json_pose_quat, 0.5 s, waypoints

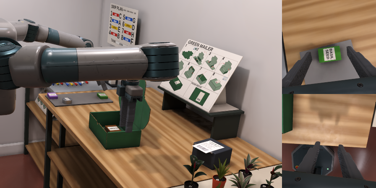R 509 -176 174, 0 0 -100, -8 -100 0, 46. L 770 610 79, 45 -4 -89, -10 -99 0, 91. Base. Camera -158 -1354 721, 50 82 -29, 87 -49 11
{"right": {"position": [0.509, -0.176, 0.174], "rotation": [0.000, 0.999, -0.040, 0.000], "gripper": 0.046}, "left": {"position": [0.770, 0.610, 0.079], "rotation": [0.010, 0.972, -0.050, 0.231], "gripper": 0.091}, "base": [0.000, 0.000, 0.000]}

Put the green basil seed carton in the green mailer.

{"left": {"position": [0.772, 0.612, 0.028], "gripper": 0.088}}
